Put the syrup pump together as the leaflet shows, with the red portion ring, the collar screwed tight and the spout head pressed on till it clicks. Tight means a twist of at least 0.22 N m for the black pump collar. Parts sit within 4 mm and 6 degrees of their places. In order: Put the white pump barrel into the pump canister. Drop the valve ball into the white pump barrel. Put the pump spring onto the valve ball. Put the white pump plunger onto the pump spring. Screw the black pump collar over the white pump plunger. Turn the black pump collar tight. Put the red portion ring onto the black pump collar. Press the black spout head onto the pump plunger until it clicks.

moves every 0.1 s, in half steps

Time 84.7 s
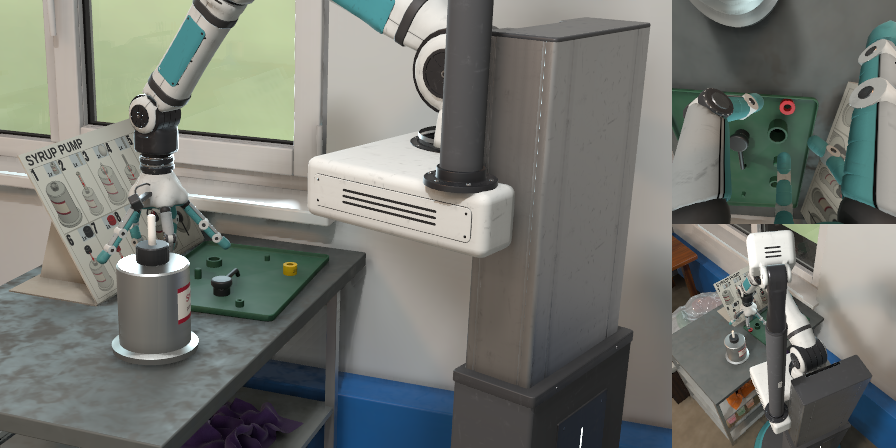C518 R423658682501600499455501590064t500453647i610464632m521529647r478530647l390464632e480518642

R495562510501430502500t500511499m497495499r504495499
R499546504501430502500t500511499m497496499r503496499
R501530502501432502500t500511500m498497500
R502514499501454502500t500502499i502500498m498497499r502497499
R502504499500482500500t500499500i503500497m499500500r500499500
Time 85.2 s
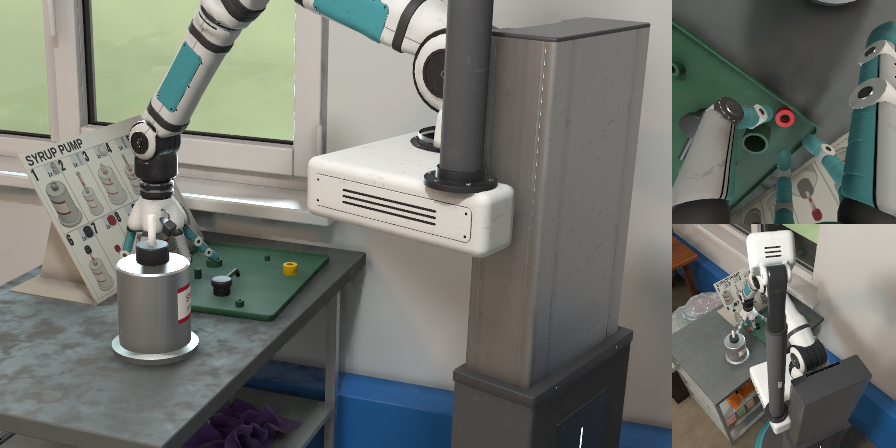C518 R423667682500600500416500554047t500466646i610464632m518525646r482525646l390464631e477527645

R502498499500496500500t500502500
Rt500502500i503499497m499499500r500499500
R503498501t500499500m500500501r500500501
R503506501t500502500m498497500r502497500
R503516501t500504500m497496500r503496500
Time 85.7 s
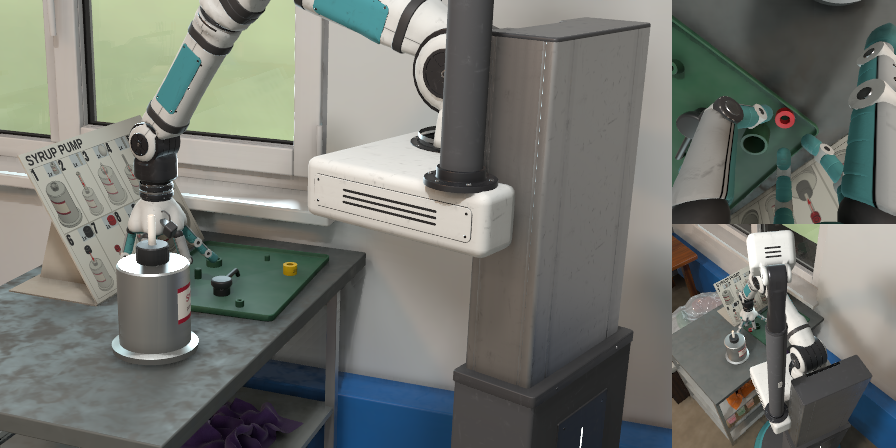C518 R422669683501600500415501553044t500467646i610464632m517524647r483523647l390464631e477527645

R504526499m498496500
R504532499t500504500
R504530501t500504500
R503522501t500502500
R502510499t500502499i502499498m498497499r502497499l498500498
